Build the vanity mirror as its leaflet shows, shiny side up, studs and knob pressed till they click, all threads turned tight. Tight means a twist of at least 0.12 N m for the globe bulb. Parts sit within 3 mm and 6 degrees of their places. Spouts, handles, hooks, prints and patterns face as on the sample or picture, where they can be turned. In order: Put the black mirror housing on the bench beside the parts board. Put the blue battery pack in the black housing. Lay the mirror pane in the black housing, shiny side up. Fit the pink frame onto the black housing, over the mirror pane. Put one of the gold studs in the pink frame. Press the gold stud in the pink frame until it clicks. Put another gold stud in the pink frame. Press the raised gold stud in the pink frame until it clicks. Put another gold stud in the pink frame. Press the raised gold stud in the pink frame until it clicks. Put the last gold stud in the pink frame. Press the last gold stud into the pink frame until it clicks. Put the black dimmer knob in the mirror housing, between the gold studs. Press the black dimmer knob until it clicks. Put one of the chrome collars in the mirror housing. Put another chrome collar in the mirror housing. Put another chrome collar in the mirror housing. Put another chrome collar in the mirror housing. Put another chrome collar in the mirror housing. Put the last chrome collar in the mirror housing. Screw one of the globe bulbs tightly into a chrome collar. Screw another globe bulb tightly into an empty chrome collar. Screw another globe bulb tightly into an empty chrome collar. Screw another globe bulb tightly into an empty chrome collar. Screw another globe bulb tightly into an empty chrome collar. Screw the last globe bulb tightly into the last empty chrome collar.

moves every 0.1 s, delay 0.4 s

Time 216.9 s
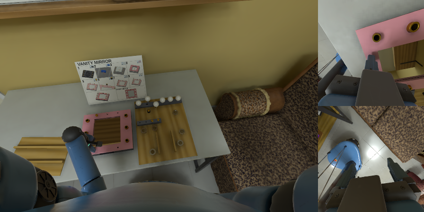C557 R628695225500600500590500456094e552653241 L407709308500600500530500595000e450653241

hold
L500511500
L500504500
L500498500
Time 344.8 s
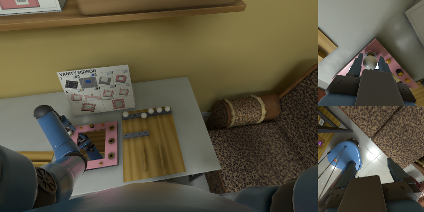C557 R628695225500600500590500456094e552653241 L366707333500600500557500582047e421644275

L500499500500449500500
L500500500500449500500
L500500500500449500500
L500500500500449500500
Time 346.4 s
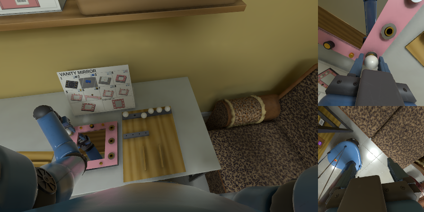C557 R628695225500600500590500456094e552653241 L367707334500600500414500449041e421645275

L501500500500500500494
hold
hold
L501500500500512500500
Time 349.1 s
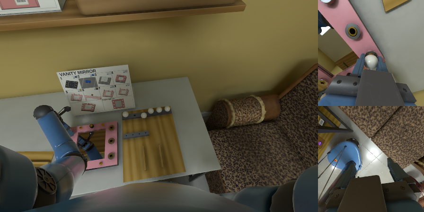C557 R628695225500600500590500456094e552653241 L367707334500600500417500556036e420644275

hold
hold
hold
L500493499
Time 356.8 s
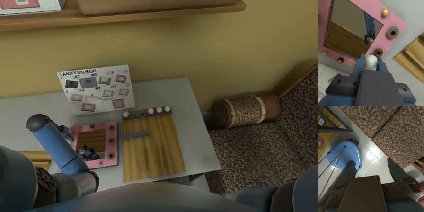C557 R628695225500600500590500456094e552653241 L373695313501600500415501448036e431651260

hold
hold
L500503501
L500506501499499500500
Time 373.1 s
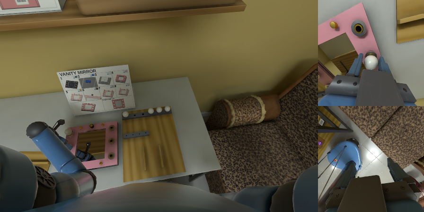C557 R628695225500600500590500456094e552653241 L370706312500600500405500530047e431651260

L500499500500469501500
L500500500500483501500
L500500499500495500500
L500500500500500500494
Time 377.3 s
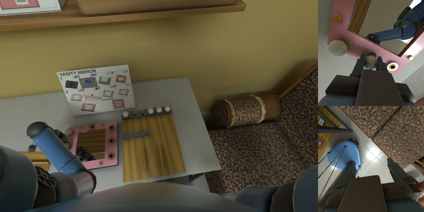C557 R628695225500600500590500456094e552653241 L370706312500600500526500404036e430651260

L499500500500516500500
L499500500500505500500
hold
L500499500
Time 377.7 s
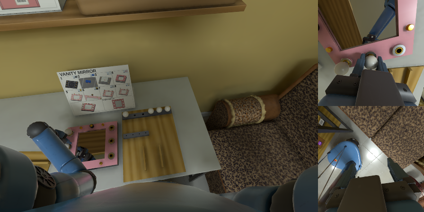C557 R628695225500600500590500456094e552653241 L370707312500600500460500408047e431651260

hold
hold
hold
L500500500500488500500
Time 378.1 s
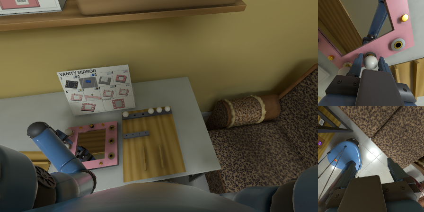C557 R628695225500600500590500456094e552653241 L370707312500600499452500412047e431651260

L500500500500475500500
L500500500500463500500
L500500500500455500500
L500499500500451500500
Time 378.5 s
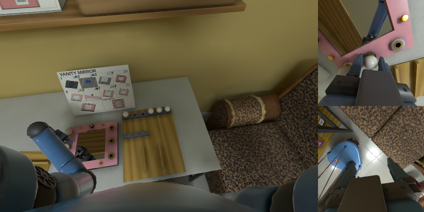C557 R628695225500600500590500456094e552653241 L370706312500600500454500411047e431651260

L500499500500450500500
L500500500500450500500
L500500500500451500494
L500500500500459500500
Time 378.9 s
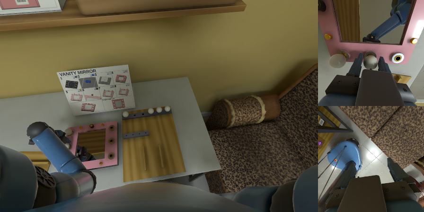C557 R628695225500600500590500456094e552653241 L370707312500600500512500401047e431651260

L500500500500470500500
L500500500500484500500
L500500500500495500494
hold
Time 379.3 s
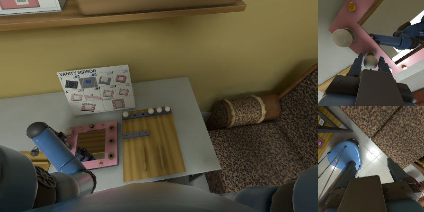C557 R628695225500600500590500456094e552653241 L370706312500600500580500440047e431651260

L500500500500500500494
hold
L500500500500500500494
hold
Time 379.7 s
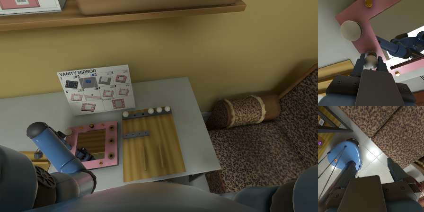C557 R628695225500600500590500456094e552653241 L370707312500600500588500452037e431651260

hold
L500500500500513500500
L500500500500527500500
L500500500500539500500
L501500500500546500500
L501500500500542500500
L500500500500532500500
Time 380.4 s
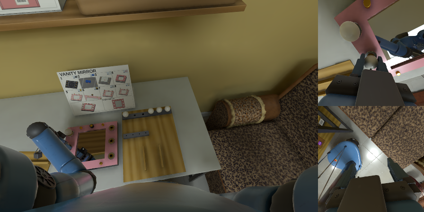C557 R628695225500600500590500456094e552653241 L370707312500600500580500440036e430651260

L500500500500518500500
hold
L501500500500503500500
hold
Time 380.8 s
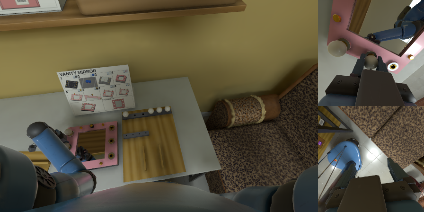C557 R628695225500600500590500456094e552653241 L370707312500600500532500405036e431651260

hold
L500500500500502500516
hold
hold
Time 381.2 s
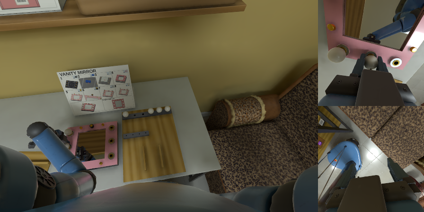C557 R628695225500600500590500456094e552653241 L370707312500600500523500403036e430651260

hold
hold
hold
hold
hold
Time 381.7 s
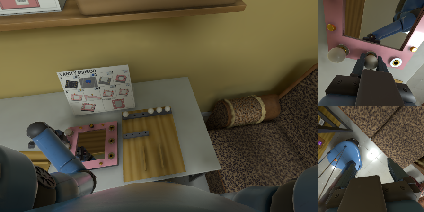C557 R628695225500600500590500456094e552653241 L370707312500600500523500403038e430651260

L500492499
L501483500
L503472502500498500500
L508465506500496500500
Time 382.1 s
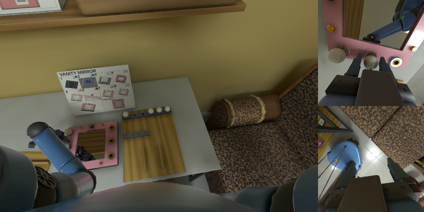C557 R628695225500600500590500456094e552653241 L370707312500600500521500402052e430651260

L522472516500491500500
L536484525500486500500
L543491529499483500500
L544493531500483499500
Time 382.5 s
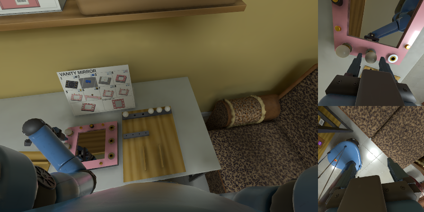C557 R628695225500600500590500456094e552653241 L372695313500600500524500403052e431651261

L543496531500483499500
L543498530500482499500
L543499531500482500500
L543500531501483500500
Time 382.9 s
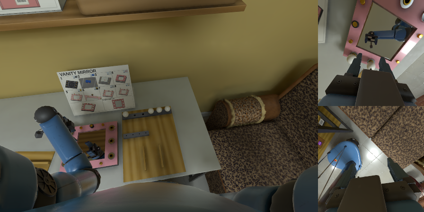C557 R628695225500600500590500456094e552653241 L389690325500600500546500411052e435651263

L543502531501483499500
L543504530500482499500
L542505530500482500500
L542507531500483500500
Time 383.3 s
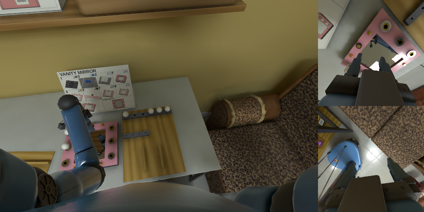C557 R628695225500600500590500456094e552653241 L408689339499600500568500427052e438650267

L542509531501483499500
L542511529501483499500
L539512527500484500500
L533513524500486500500
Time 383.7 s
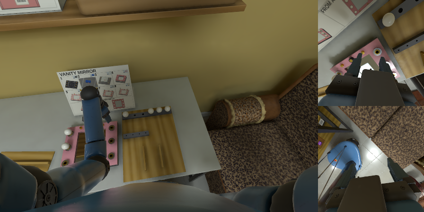C557 R628695225500600500590500456094e552653241 L425691351499600499583500445052e441649273

L521513515501491499500
L510513507501496499500
L502508502
hold
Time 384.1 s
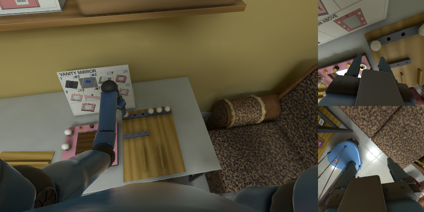C557 R628695225500600500590500456094e552653241 L442696363499600499594500467052e445645283

L499500500500500500500
L500500500
L500500500
L499505500
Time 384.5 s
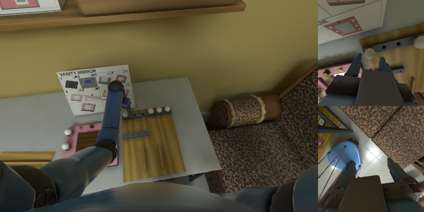C557 R628695225500600500590500456094e552653241 L447701366500600500596500473052e447644286

L497511500
L497517500
L499521500
L500519500
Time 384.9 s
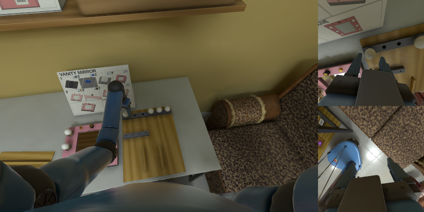C557 R628695225500600500590500456094e552653241 L446702366500600500596500473052e447644286

L500514500
L500507500
hold
hold
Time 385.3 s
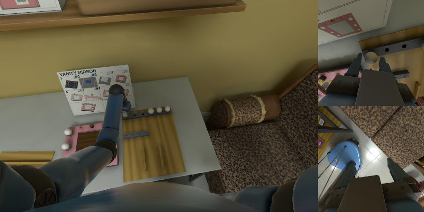C557 R628695225500600500590500456094e552653241 L446709366500600500596500473052e447644287

L500500499500500500460
L500500499500500500460
L500500500500500500460
hold
L500499500500500500460
